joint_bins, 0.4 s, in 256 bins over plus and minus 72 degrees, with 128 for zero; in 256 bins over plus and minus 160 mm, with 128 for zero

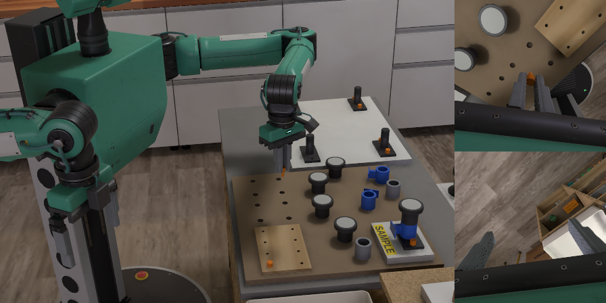R joints 8 111 7 109 115 -97 21, 424 -512 331, 0 0 -100, 0 100 0, 110. L joints 91 33 -86 111 -88 93 49, 516 93 166, 0 -1 -100, -48 -88 1, 13. Torso joints 545. Base. Camera 1037 -1128 942, -42 77 -48, 89 46 -5

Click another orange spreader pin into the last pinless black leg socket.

128 127 127 129 127 128 128 255 128 153 129 140 129 129 115 0 132 128 128 128
